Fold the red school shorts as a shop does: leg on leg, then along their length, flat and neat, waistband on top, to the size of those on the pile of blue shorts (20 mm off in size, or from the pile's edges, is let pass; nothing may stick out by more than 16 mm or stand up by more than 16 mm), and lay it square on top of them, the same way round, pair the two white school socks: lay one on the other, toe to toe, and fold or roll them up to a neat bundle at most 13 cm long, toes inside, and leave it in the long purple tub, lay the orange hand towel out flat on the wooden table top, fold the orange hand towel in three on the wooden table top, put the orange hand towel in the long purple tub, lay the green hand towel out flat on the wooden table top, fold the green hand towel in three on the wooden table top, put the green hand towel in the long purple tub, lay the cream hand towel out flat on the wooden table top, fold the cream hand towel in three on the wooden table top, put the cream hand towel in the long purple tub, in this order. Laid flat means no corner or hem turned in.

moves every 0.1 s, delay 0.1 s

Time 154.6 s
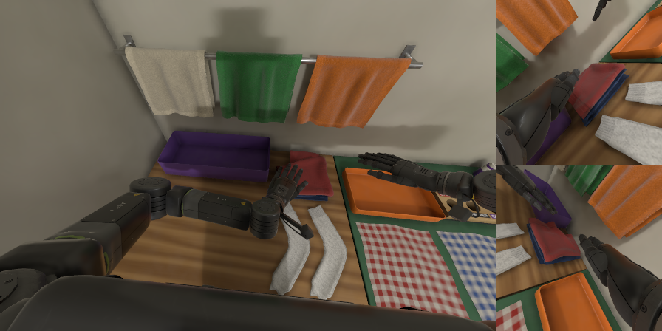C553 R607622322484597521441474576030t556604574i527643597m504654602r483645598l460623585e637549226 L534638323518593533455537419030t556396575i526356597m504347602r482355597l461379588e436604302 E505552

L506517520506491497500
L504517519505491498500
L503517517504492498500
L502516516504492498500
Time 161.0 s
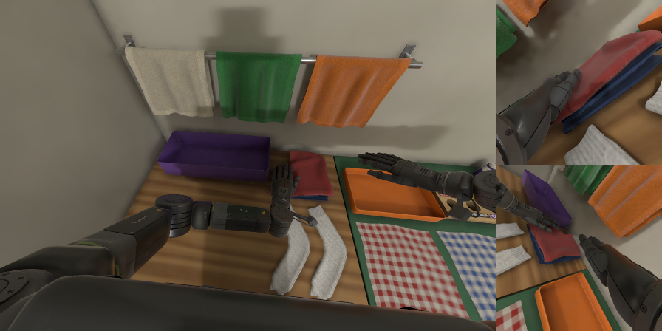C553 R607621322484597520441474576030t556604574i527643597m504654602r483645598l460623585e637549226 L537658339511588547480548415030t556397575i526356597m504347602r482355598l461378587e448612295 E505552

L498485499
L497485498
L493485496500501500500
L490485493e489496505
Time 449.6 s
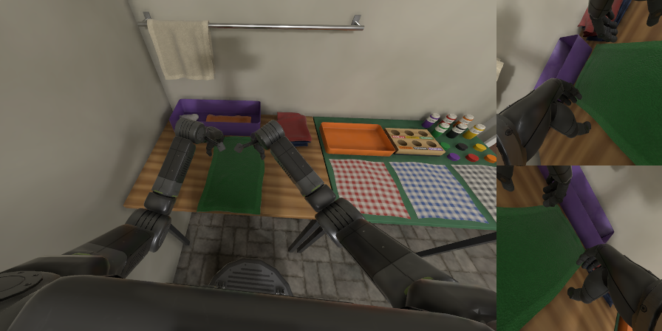C553 R513640375514599506470499595052t515513624i521580625m503580625r487581622l473582610e558610287 L464640379487599508456502410052t515487624i521420625m504420625r487419622l473417609e432617286 E505552

R502511507498510508500 L500511506497490492500e497498503
R502511507498509507500 L500511506498490493500e498498502
R502511507499509507500e499498502 L500510505498491494500
R502509506499509507500e504496504 L500509505498491494500
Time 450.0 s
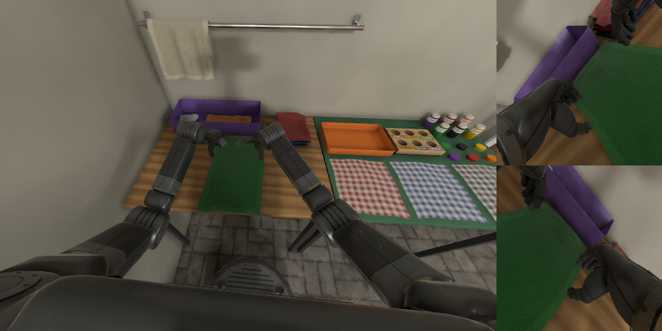C553 R513645379503600502484499599052t515513624i521580625m503580625r487581622l473582610e556609287 L464645382497600503470502405052t515487624i521420625m504420625r487419622l473417609e432617287 E505552

R503509505499508506500e503497504 L500509504498492494500
R503508505499507505500 L501509504498493495500e501499502
R502508504499507505500 L500508503498493495500e497497502
R501507504499506505500e499497502 L499506503499494496500e497497502
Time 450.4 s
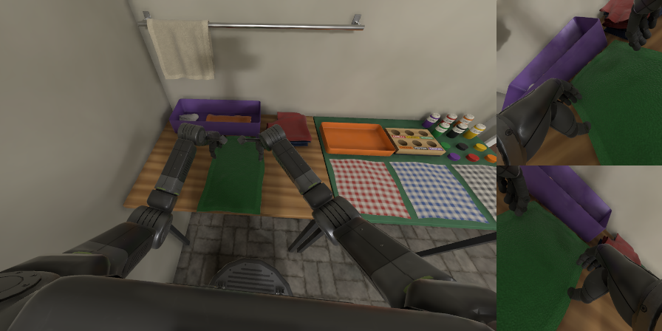C553 R513649381496600500495500600052t515513624i521580625m503580625r487581622l473582610e557608288 L464649384505600500479501402052t515487624i521420625m504420625r487419622l473417609e434617287 E505552

R501504502500504503500e501497502 L500504501499496497500e498498501
Le499500501
hold
hold
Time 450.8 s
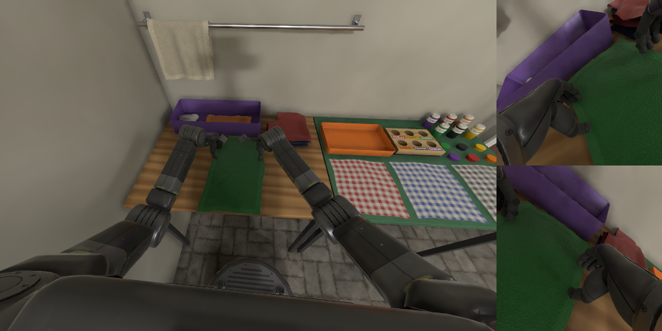C553 R514651382491600500501500600052t515513624i521580625m503580625r487581622l473582610e557608289 L464651385509600498485500401052t515487624i521420625m504420625r487419622l473417609e433616288 E505552

hold
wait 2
L500498498
hold
R500498498
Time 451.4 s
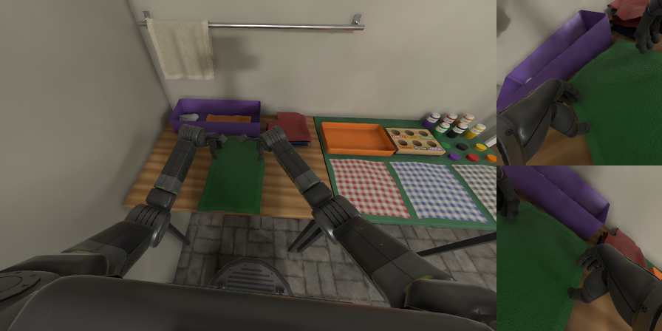C553 R514651382491600500501500600052t515513624i521580625m503580625r487581622l473582610e557608289 L464651384509600498485500401052t515487624i521420625m504420625r487419622l473417609e432616288 E505552

hold
hold
hold
R501501499 L501500499
R501503499 L501502499
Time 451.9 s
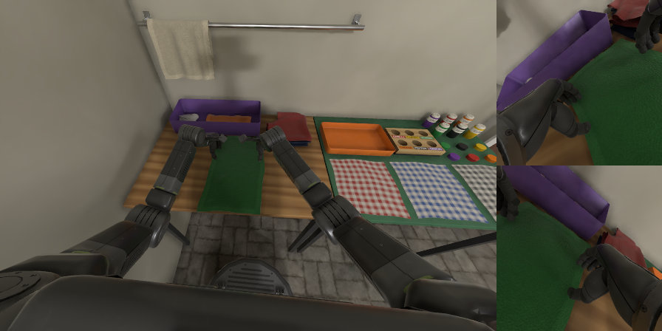C553 R513651382491600500501500600052t515513624i521580625m503580625r487581622l473582610e557608288 L464651384509600498485500401052t515487624i521420625m504420625r487419622l473417609e432616288 E505552

R501505499 L501505499
R500505499 L500506499
R500506499 L500506499
R500506499 L501505499
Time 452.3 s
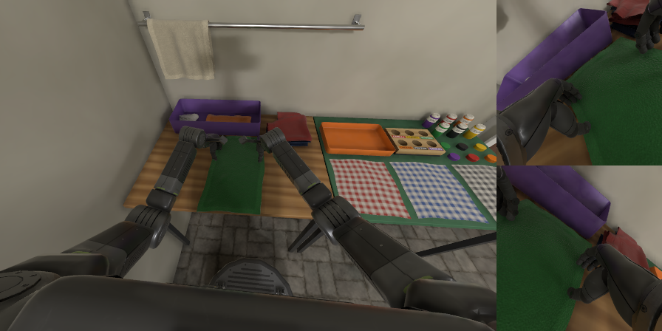C553 R514653382491600500501500600052t515513624i521580625m503580625r487581622l473582610e557608288 L464653384509600498485500401052t515487624i521420625m504420625r487419622l473417609e433617287 E505552

R500505499 L501504499
R500503499 L501503499
R501502499m501501500
Rt500501500 L500501499
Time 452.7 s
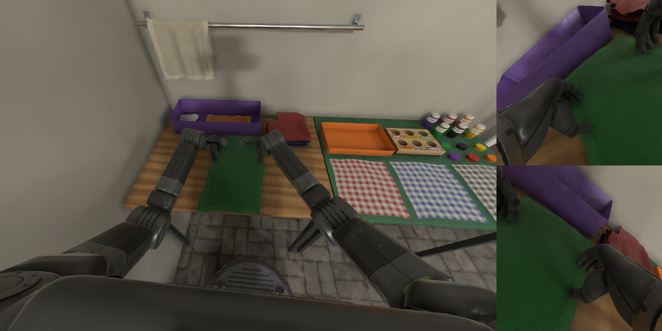C553 R513655382491600500501500600052t515513624i521580625m503580625r487581622l473582610e556609288 L464655384509600499485500401052t515487624i521420625m504420625r487419622l473417609e433617287 E505552

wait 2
Rt500503500i500497500m500498501r500497500l500499500 Lt500497500i500503500m501502500r500503500l500504500
Rt500506500i500495500m500496501r500495500l500497500 Lt500495500i500505500m500504500r500505500l500506500
Rr500495500 Lt500495500r500505500l500506500
Rt500505500i500495500m500495500r500495500l500497500 Lt500495500i500505500m500504500r500505500l500506500
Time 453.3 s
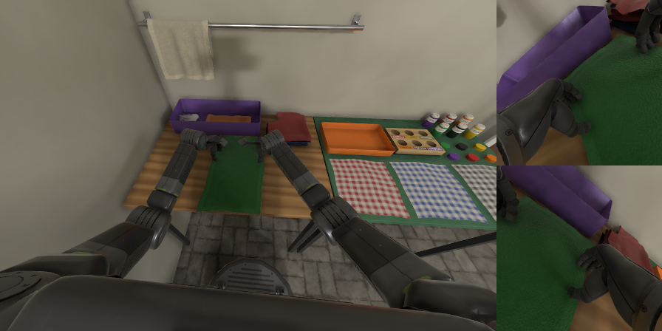C553 R514655382491600501501499600049t515515624i521578625m504579625r487578622l473581610e556609288 L464655385509600499485500401049t515485624i521422625m504421625r487421622l473421609e433617287 E505552

Rt500504500i500495500m500495500r500495500l500497500 Lt500496500i500505500m500504500r500506500l500506500
Rt500504500i500495500m500495500r500495500 Lt500496500m500504501r500506500l500506500
Rt500504500i500495500m500495500r500495500l500497500 Lt500496500i500505500m500504501r500506500l500505500
Rt500504500i500495500m500495500r500495500l500497500 Lt500496500i500505500m500504501r500506500l500505500
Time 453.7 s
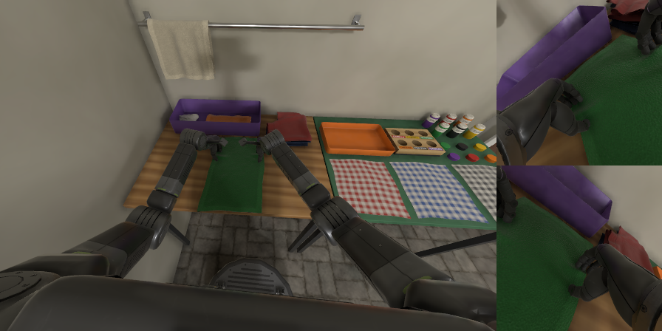C553 R513655382491600501501499600038t515519624i521571625m504573625r487571622l473577610e556609288 L464655385509600499485500401038t515481624i521428625m504427625r487429622l472429609e433617287 E505552

Rt500505500i500495500m500496500r500495500l500497500 Lt500495500m500505500r500506500l500505500
Rt500505500i500495500m500496500r500495500l500497500 Lt500495500i500505500m500505500r500506500l500505500
Rt500505500i500495500m500496501r500495500l500496500 Lt500495500i500505500m500505500r500506500l500505500
Rt500506500i500494500m500496501r500495500l500496500 Lt500495500i500505500m500505500r500506499l500505500
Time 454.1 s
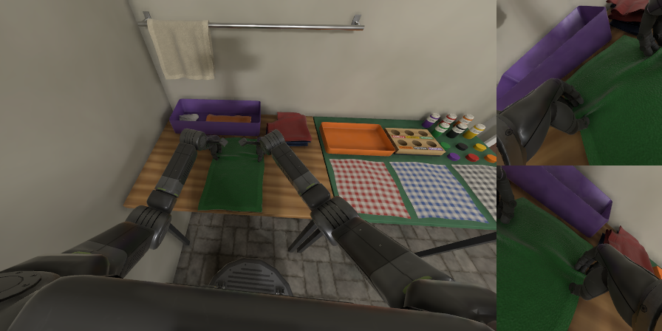C553 R513655382491600501501500600028t515523625i521566626m504568625r487565622l472573610e556609288 L464655385509600499485500401028t515476625i521434625m504432625r487436622l472435609e433617287 E505552

Rt500506500i500494500m500496501r500495500l500496500 Lt500494500i500505500m500505500r500506499l500505500
Rt499506500i500494500m500495500r500495500l500495500 Lt500494500i500505500m500505500r500506500l500505500
Rt499506500i500494500m500495500r500495500l500495500 Lt500494500i500505500m500504500r500505500l500505500
Rt500507499i500493499m500495500r500495500l500494500 Lt500494499i500505500m500504500r500505500l500505500
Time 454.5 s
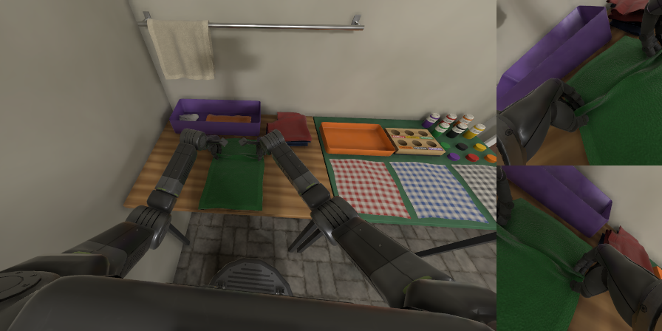C553 R513655383491600501501499600018t515528625i521560626m504563625r487560622l472569610e556609288 L464655385509600499485500401018t515471625i521439625m504437625r487442622l472441609e433617287 E505552

R501502498t500507499i500493499m500495500r500494500l500494500 Lt499494500i500505500m500504501r500506500l500505500
Rt500507499i500493499m500495500r500494500l500494500 Lt499494500i500506500m500504501r500505500l500505500
Rm500496501r500494500l500494500 Lt500495500i500506500m500505500r500506500l500505500
Rt500502500i500494499m500495500r500494500l500494499 Lt500492499i500507499m500505500l501504500
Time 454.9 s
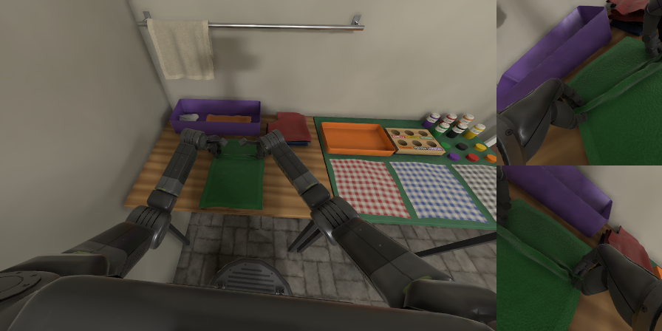C553 R513655382491600501501499600008t515533625i521554626m504557625r487553622l472561610e556609288 L464655385509600499485500401008t515466625i521444626m504442626r487449622l472447609e433617287 E505552

Ri500493499m500495500l500494499 Lt500491499i500508498m500506500
Rt500502499m500494499l501494500 Lt500496499m500506500
Rm500494499l501495500 Li500503499m500504499l500501500
Ri499498499m500494499l501495500 L500502498t501480493i499510496m500505497
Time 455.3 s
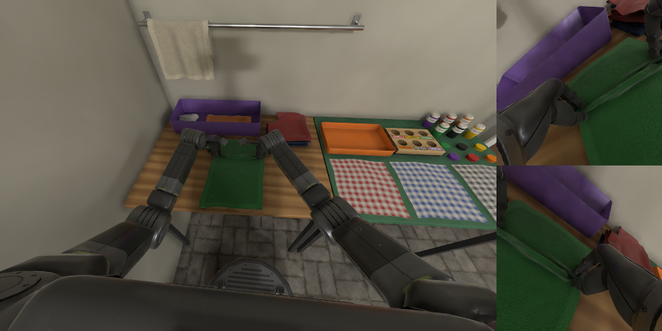C553 R513655383491600501501499600006t515531626i522550626m504553626r487547622l472554609e556608288 L464655385509600499485500401004t516466626i521447626m504446626r487453622l473451609e433617287 E505552

Rt501513497i499494498m500498499l500497500 Lt502466486i498517493m501507495
Rt502527492i498488495m500495497 Lt504457479i498522490m501510494
Rt504539484i497482491m500492495 Lt504459480
Rt505540481i497480489m501490494
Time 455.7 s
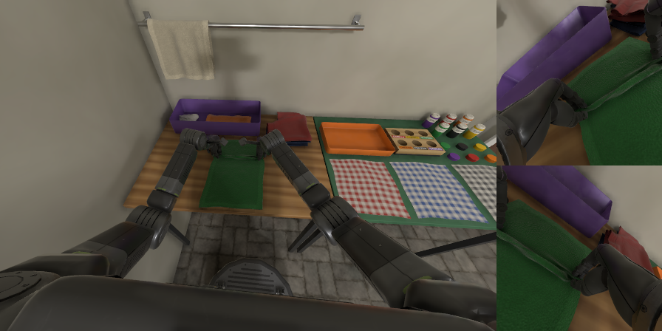C553 R513655382491600501501499600004t515531625i521549625m504551626r487547622l472549609e556609288 L464655385509600499485500401002t517464626i524449626m505447625r487453622l473451609e433617287 E505552

Ri497479489
hold
hold
hold
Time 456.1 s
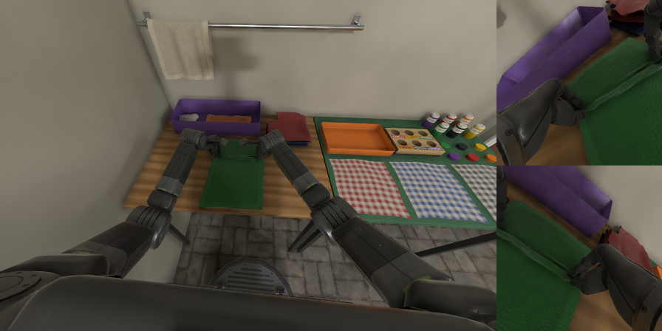C553 R513655382491600500501500600002t516534625i522550626m506552626r487547622l472549609e556609289 L464655385509600499485500401001t515464626i521448626m504447625r487453622l473451609e433617288 E505552

Rt504538482
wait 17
R501499497 L499498498
R500495495 L499494496
R500492494 L499491494
R500488493 L500488493501500500500
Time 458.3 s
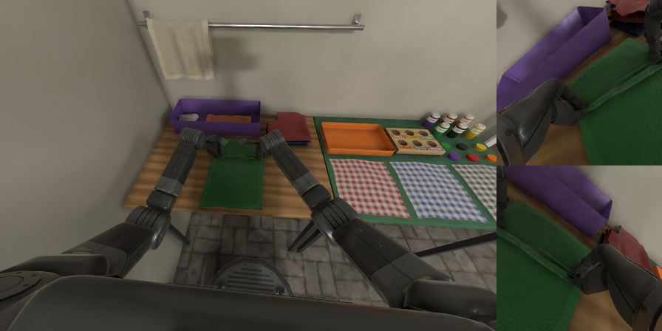C553 R513654381491600500501500600002t516535625i522551626m506553626r487547622l472549609e556609287 L464654383509600498485500401001t515463626i521447626m504447625r487453622l473451609e433617287 E505552

R501486492501500500500 L500487492
R501486492 L500487492501500500500
R500487492501500500500 L499486491501500500500
R500486491501500500500 L499486491501500500500
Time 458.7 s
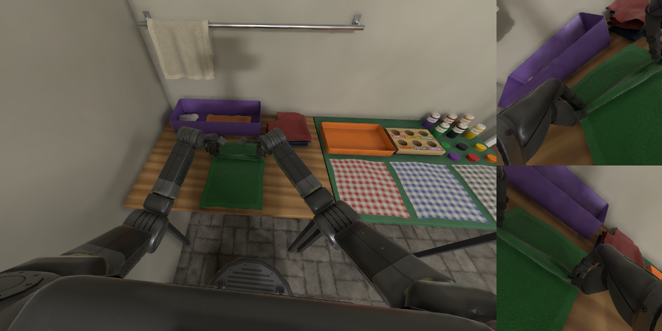C553 R513649378491600501501499600002t516535625i522551626m506553626r487547622l472549609e558611286 L464649381509600500485501401001t515463626i521447626m504447625r487453622l473451609e431618285 E505552

R500485490502500500500 L499485490502500500500
R500484489502500500500 L500484489502500500500
R500484488502500500500 L500484488502500500500
R499484487503500500500 L499484488502500500500
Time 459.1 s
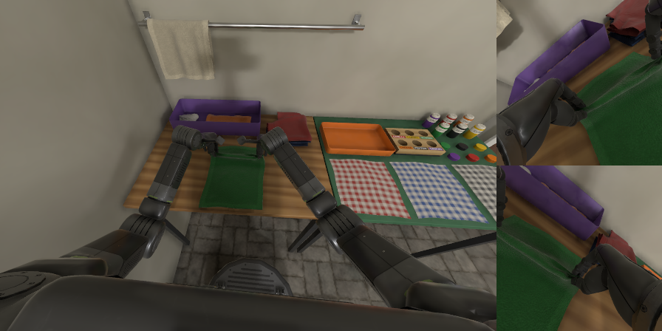C553 R513642374491600504501496600002t516535625i522551626m506553626r487547622l472549609e560613283 L463642376509600503485504401001t515463625i521447626m504447625r487453622l473451609e429620282 E505552

R499484487503500500500e513501497 L499484486503500500500
R499483486503500500500e518498500 L499483486503500499500
R500481485504499500500e516499498 L499481485504500499500
R500480483505499500500e511502494 L499480484505500499500
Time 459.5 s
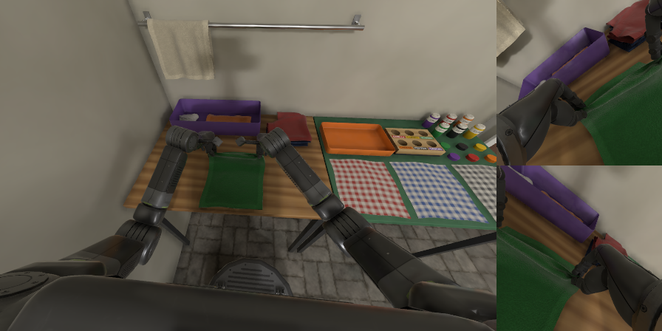C553 R512636369492599509501491600002t516535625i522551626m506553626r487547622l472549609e566613282 L463636371510599508485509401001t515463625i521447626m504447625r487453622l473451609e426621277 E505552

R499480482505500500500e513501495 L499480482506500500500
R499481480506500500500e517500497 L498481480506500500500
R499483480507500500500e515502494 L498483480507500499500
R499486480508500500500e511505490 L499485480508500498500
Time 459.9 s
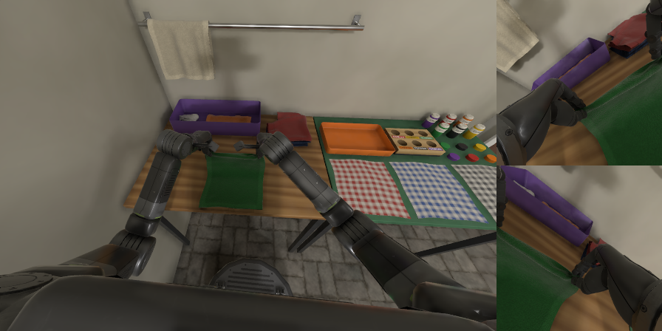C553 R512629362492598517501483599002t516535625i522551626m506553626r487547622l472549609e570614281 L462629365511598515485517403001t515463625i521447626m504447625r487453622l473451609e424623273 E505552

R499491479508500500500 L499490479508500499500
R499496478508500500500 L498496478508500499500
R499502477509501500500e503517474 L498502477509499498500
R499506476511501501500e503518469 L498507477510499498500
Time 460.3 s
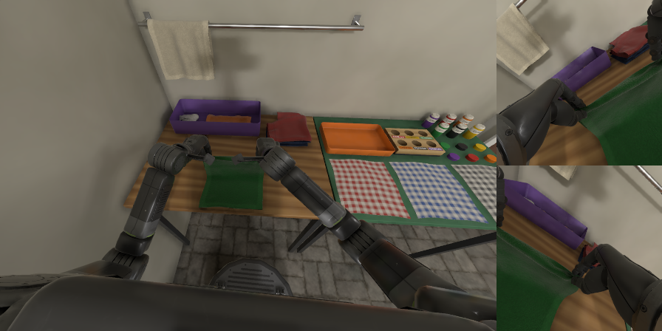C553 R511626353492595530501470595002t516536625i522551626m506554626r487547622l472549609e574619273 L461626356513595529487530406001t515463625i521447627m504446626r487453622l473451609e420627259 E505552

R499510476511501501500 L498510476511499498500
R499512476511501500500 L498511476511499498500
R499514477510501500500 L498513477510498498500i498524489
R499514478509501500500 L498513479509498498500
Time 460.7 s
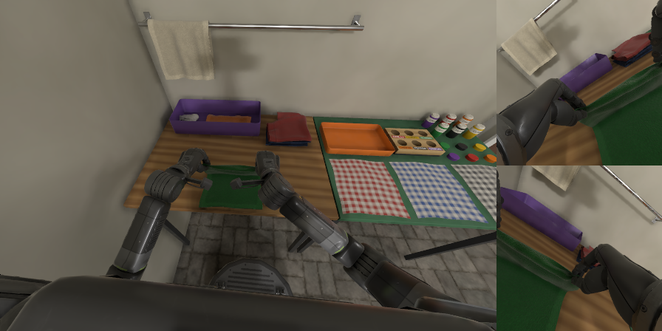C553 R510631344492589545503455589002t516536625i522551626m506554627r487547622l472549609e577625260 L460631347515589543489545411001t516462625i521446627m504446626r487453622l473451609e420629239 E505552

R499514481508501501500 L499513480508499499500t504461480
R499514483507501501500 L499514482507499499500
R499515483506501500500 L498515483506499499500
R499515484506501500500e503504480 L499515485505499499500
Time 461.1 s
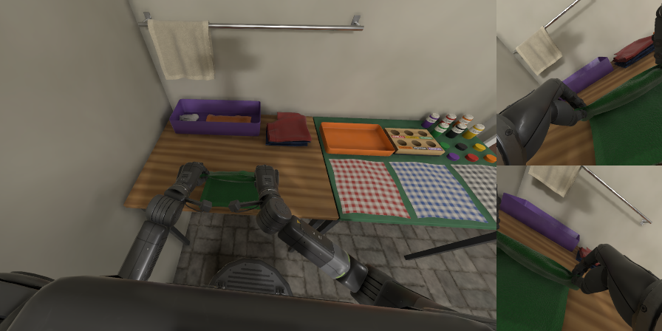C553 R509636337492584554505446584002t516536625i522552626m506554627r487547622l472549609e578628249 L459636340516584552492554416001t516462625i522446627m504445626r487453622l473451609e422628223 E505552

R499515485506501500500e503503482 L499516486505499499500
R500515487505501500500e502502483 L499515487505499499500
R500515488504501500500e501502484 L499514487504499499500
R500514489504501500500e501501486 L499514489504499499500
